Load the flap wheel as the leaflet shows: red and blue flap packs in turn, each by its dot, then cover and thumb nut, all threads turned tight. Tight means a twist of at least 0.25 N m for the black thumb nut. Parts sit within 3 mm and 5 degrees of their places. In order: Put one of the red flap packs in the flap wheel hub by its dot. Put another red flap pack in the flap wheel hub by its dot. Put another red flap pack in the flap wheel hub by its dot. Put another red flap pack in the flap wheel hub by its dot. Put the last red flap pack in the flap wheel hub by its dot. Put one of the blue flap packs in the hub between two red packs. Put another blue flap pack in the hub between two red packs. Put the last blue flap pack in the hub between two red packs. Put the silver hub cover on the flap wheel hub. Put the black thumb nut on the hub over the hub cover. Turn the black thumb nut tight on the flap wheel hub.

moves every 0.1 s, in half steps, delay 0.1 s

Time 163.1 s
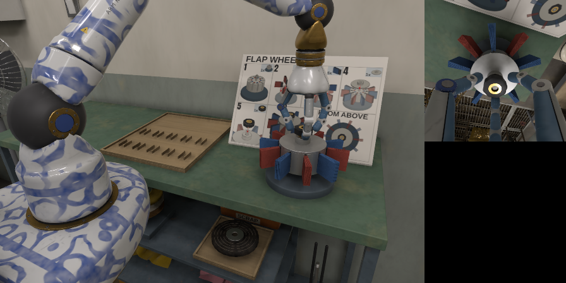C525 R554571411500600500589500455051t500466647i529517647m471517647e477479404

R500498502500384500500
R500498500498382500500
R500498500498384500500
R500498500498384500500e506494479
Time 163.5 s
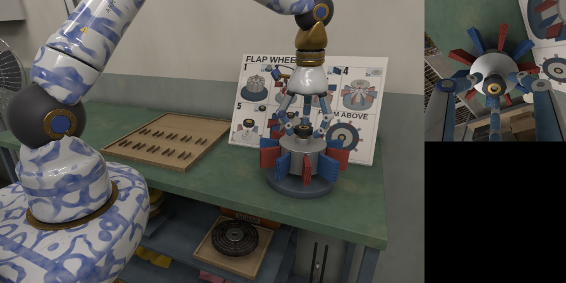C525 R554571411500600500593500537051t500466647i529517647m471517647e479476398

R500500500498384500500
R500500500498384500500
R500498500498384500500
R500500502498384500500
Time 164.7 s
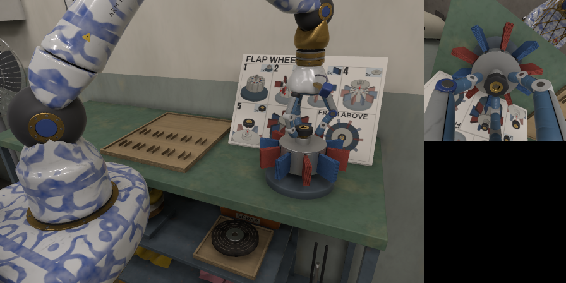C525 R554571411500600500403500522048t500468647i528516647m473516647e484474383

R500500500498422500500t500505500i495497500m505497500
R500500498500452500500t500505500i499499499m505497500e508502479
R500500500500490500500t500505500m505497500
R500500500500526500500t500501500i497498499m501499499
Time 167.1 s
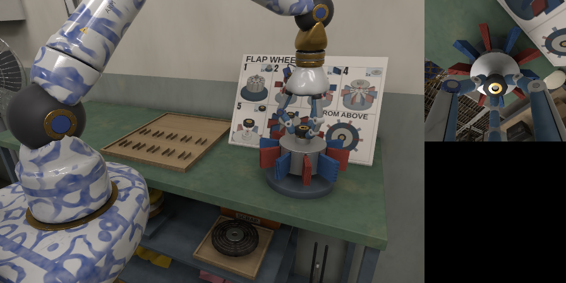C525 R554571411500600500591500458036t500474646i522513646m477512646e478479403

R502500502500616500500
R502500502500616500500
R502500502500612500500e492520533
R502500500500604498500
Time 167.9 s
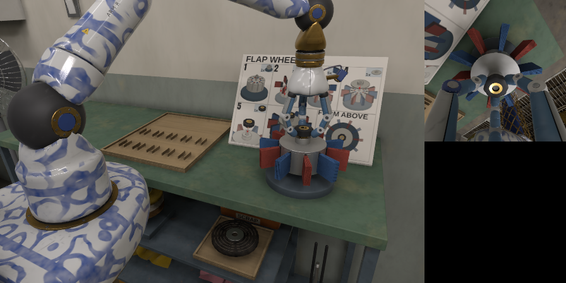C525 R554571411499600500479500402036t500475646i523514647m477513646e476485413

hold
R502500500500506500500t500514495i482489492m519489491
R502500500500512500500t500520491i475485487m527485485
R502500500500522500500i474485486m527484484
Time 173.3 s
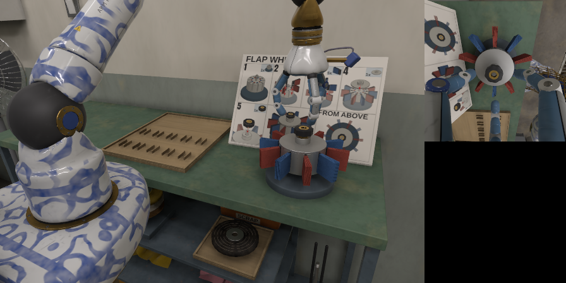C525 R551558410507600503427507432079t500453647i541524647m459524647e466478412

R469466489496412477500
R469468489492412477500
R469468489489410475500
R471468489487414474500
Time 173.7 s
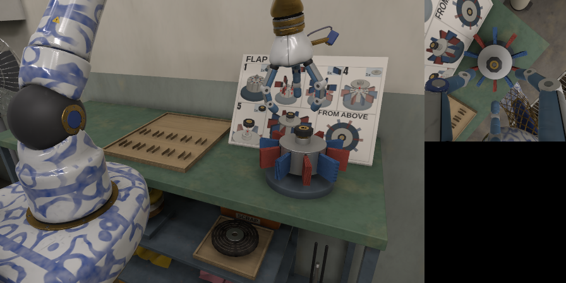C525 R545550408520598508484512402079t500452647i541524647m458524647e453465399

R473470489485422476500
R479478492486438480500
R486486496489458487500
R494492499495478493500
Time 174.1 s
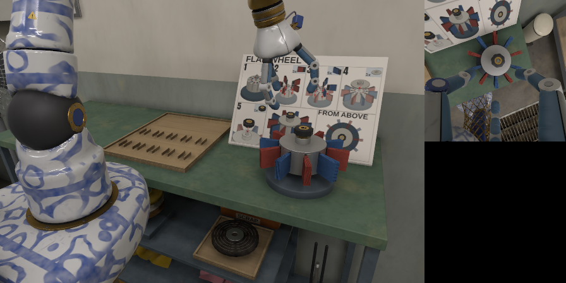C525 R541544405531594513536501407079t500452647i541524647m458524647e445458383

R498496500498492498500
hold
hold
R500500500
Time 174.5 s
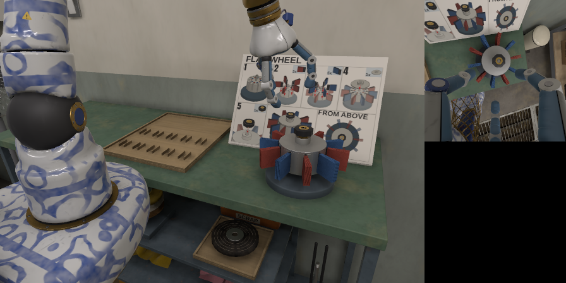C525 R540544405532594513542498409079t500452647i541524647m458524647e445458381

hold
hold
hold
hold
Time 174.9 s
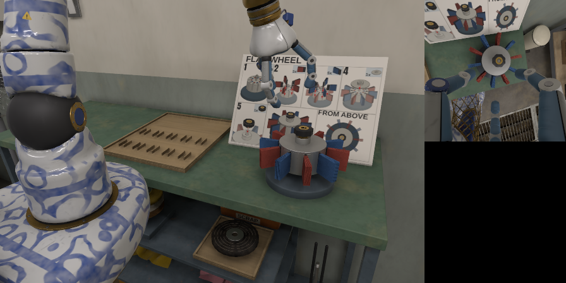C525 R540544405532594513542498409079t500452647i541524647m458524647e445458382

hold
hold
hold
hold
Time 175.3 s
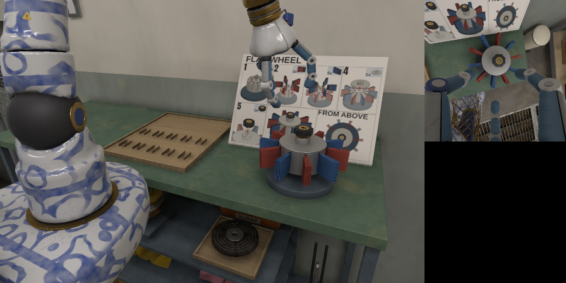C525 R540544405532594513542498409079t500452647i541524647m458524647e445458382

done
